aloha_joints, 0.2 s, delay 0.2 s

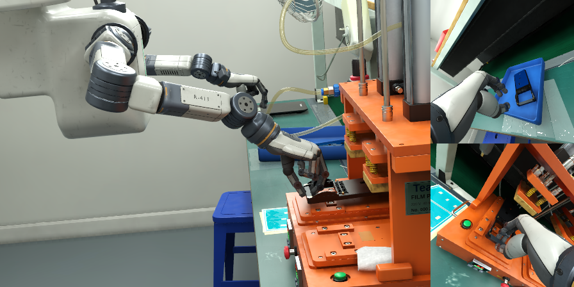R joints 39 82 -61 109 44 -35 46, 453 -339 151, 12 -1 -99, 99 3 12, 7, tips 16 35 124, 24 57 125, 7 57 125, -10 43 56, -22 41 51. L joints -47 57 31 123 15 -44 57, 381 425 170, 31 13 -94, -87 -37 -33, 20, tips 15 -29 125, 24 -65 126, 6 -64 125, -10 -40 66, -21 -39 60. Torso joints 606. Camera 336 -1739 630, -4 97 -25, 99 2 -10
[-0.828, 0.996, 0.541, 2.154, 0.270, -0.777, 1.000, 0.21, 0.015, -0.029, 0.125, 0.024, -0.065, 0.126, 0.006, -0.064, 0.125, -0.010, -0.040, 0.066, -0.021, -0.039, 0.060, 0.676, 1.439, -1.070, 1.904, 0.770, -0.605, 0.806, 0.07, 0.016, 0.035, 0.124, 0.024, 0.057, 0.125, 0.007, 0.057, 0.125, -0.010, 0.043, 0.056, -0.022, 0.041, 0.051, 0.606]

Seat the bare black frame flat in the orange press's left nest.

[-0.828, 0.996, 0.541, 2.154, 0.270, -0.777, 1.000, 0.21, 0.015, -0.030, 0.125, 0.024, -0.065, 0.126, 0.006, -0.064, 0.125, -0.010, -0.040, 0.066, -0.021, -0.039, 0.060, 0.703, 1.365, -1.064, 1.931, 0.674, -0.807, 0.794, 0.00, 0.018, 0.056, 0.117, 0.022, 0.048, 0.122, 0.006, 0.046, 0.120, -0.010, 0.043, 0.056, -0.022, 0.041, 0.051, 0.606]
